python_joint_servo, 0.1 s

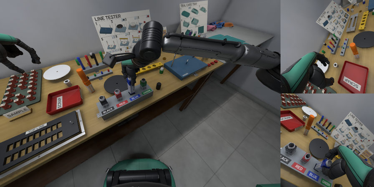R joints 101 33 -85 116 63 -73 56, 476 31 130, -2 0 -100, 86 50 -2, 21, tips 15 28 124, 24 64 125, 6 64 125, -10 43 56, -22 42 51. L joints 108 92 -79 108 92 -70 5, 491 418 207, 0 0 -100, -98 19 0, 47, tips 15 -16 125, 24 -78 126, 7 -78 126, -10 -40 66, -22 -39 60. Torso joints 185. Base. Camera 169 -2 423, 62 -2 -78, -3 -100 1
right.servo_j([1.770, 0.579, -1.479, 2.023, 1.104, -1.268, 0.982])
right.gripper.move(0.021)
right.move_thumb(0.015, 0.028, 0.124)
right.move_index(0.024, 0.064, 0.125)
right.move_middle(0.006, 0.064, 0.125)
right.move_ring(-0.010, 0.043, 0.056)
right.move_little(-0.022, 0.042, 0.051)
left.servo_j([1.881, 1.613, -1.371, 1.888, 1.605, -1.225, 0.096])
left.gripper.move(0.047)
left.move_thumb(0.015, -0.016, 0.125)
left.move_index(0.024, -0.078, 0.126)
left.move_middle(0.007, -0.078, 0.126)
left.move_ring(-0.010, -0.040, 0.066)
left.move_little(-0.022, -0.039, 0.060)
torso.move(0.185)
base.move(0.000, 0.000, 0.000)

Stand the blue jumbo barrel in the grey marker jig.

right.servo_j([1.760, 0.577, -1.483, 2.016, 1.103, -1.262, 0.978])
right.gripper.move(0.006)
right.move_thumb(0.016, 0.046, 0.119)
right.move_index(0.023, 0.054, 0.123)
right.move_middle(0.006, 0.055, 0.122)
right.move_ring(-0.010, 0.042, 0.056)
left.move_little(-0.021, -0.039, 0.060)
